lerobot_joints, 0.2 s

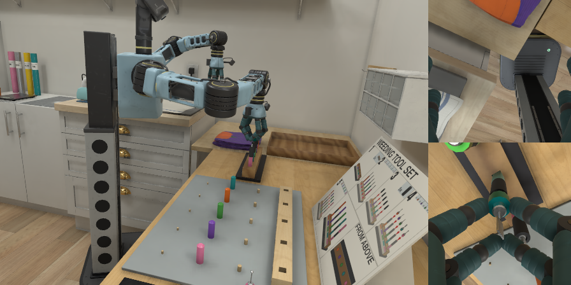R joints 81 50 -77 107 86 -98 111, 460 -192 153, 0 0 -100, 58 -81 0, 14, tips 18 -15 130, 19 15 131, -19 8 128, -19 -5 127. L joints 132 59 -107 115 -63 98 -35, 393 224 299, 0 0 -100, 0 -100 0, 112, tips 19 66 131, 19 -66 131, -19 -66 131, -19 66 131. Torso joints 621. Base. Camera 66 -1250 466, 22 93 -29, 98 -21 6
{"right_j1.pos": 81.4, "right_j2.pos": 49.8, "right_j3.pos": -77.1, "right_j4.pos": 107.0, "right_j5.pos": 86.4, "right_j6.pos": -97.7, "right_j7.pos": 110.8, "right_grip.pos": 12, "right_thumb_x.pos": 18.3, "right_thumb_y.pos": -15.1, "right_thumb_z.pos": 130.1, "right_index_x.pos": 18.6, "right_index_y.pos": 14.7, "right_index_z.pos": 130.8, "right_middle_x.pos": -18.6, "right_middle_y.pos": 8.1, "right_middle_z.pos": 127.8, "right_ring_x.pos": -18.6, "right_ring_y.pos": -4.8, "right_ring_z.pos": 127.4, "left_j1.pos": 131.6, "left_j2.pos": 58.6, "left_j3.pos": -106.9, "left_j4.pos": 115.1, "left_j5.pos": -62.9, "left_j6.pos": 98.4, "left_j7.pos": -34.7, "left_grip.pos": 100, "left_thumb_x.pos": 18.6, "left_thumb_y.pos": 66.1, "left_thumb_z.pos": 131.0, "left_index_x.pos": 18.6, "left_index_y.pos": -66.1, "left_index_z.pos": 131.0, "left_middle_x.pos": -18.6, "left_middle_y.pos": -66.1, "left_middle_z.pos": 131.0, "left_ring_x.pos": -18.6, "left_ring_y.pos": 66.1, "left_ring_z.pos": 131.0, "t1.pos": 620.8, "forward.pos": 0.0, "left.pos": 0.0, "turn_left.pos": 0.0}

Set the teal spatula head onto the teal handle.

{"right_j1.pos": 80.9, "right_j2.pos": 49.9, "right_j3.pos": -77.4, "right_j4.pos": 107.1, "right_j5.pos": 85.9, "right_j6.pos": -97.1, "right_j7.pos": 110.7, "right_grip.pos": 0, "right_thumb_x.pos": 18.3, "right_thumb_y.pos": -7.4, "right_thumb_z.pos": 127.4, "right_index_x.pos": 18.6, "right_index_y.pos": 1.9, "right_index_z.pos": 125.9, "right_middle_x.pos": -18.6, "right_middle_y.pos": 4.1, "right_middle_z.pos": 126.2, "right_ring_x.pos": -18.6, "right_ring_y.pos": -0.9, "right_ring_z.pos": 125.8, "left_j1.pos": 131.6, "left_j2.pos": 58.6, "left_j3.pos": -106.9, "left_j4.pos": 115.1, "left_j5.pos": -62.9, "left_j6.pos": 98.4, "left_j7.pos": -34.7, "left_grip.pos": 100, "left_thumb_x.pos": 18.6, "left_thumb_y.pos": 66.1, "left_thumb_z.pos": 131.0, "left_index_x.pos": 18.6, "left_index_y.pos": -66.1, "left_index_z.pos": 131.0, "left_middle_x.pos": -18.6, "left_middle_y.pos": -66.1, "left_middle_z.pos": 131.0, "left_ring_x.pos": -18.6, "left_ring_y.pos": 66.1, "left_ring_z.pos": 131.0, "t1.pos": 620.8, "forward.pos": -0.1, "left.pos": 0.1, "turn_left.pos": 0.0}
